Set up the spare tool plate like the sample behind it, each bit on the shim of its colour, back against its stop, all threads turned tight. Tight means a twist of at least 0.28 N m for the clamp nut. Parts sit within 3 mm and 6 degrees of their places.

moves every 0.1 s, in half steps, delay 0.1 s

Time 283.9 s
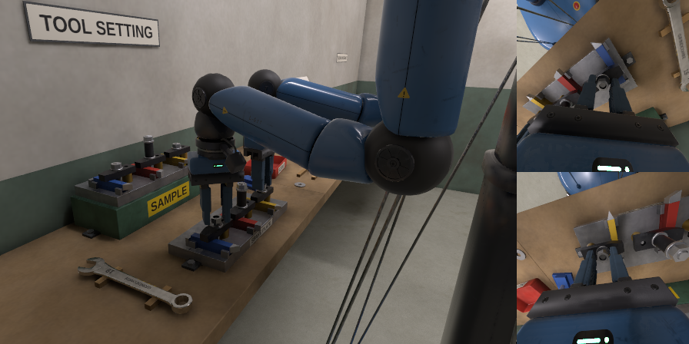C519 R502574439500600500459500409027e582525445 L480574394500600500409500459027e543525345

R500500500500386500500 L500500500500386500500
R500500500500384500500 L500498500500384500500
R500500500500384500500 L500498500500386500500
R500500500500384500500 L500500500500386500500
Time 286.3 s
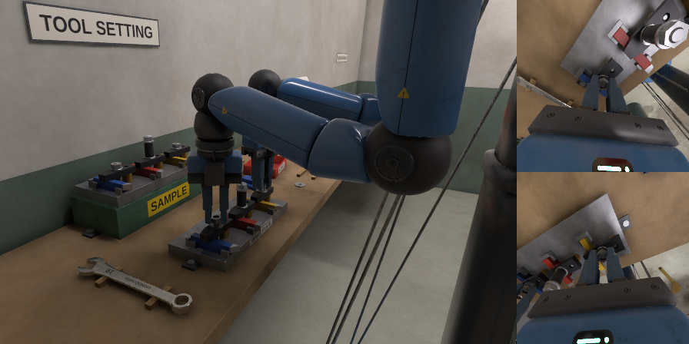C519 R502574439500600500569500573018e582525445 L480574394500600500600500508018e543525345

R500498500500596500500 L500500500500596500500
R500498500500614500500 L500500500500614500500
R500498500500614500500 L501500499500614500500
R500498500500614500500 L501500499500614500500
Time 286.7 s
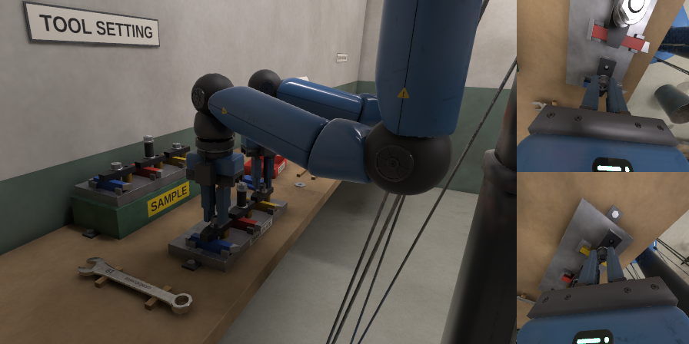C519 R502574439500600500597500524018e582525445 L480574394500600500588500452018e543525346

R500498500500616500500 L501500499500616500500
R500498500500616500500 L501500499500616500500
R500498500500616500500 L500500500500616500500
R500498500500614500500 L500500500500614500500
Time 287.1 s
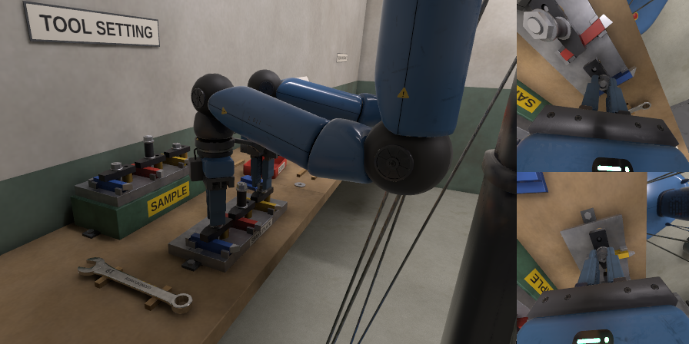C519 R502574439500600500581500441018e581525445 L480574394500600500520500402018e543525346

R500498500500614500500 L500500500500614500500
R500498500500614500500 L500500500500614500500
R500498500500616500500 L500500500500616500500
R501498499500616500500 L501500499500616500500
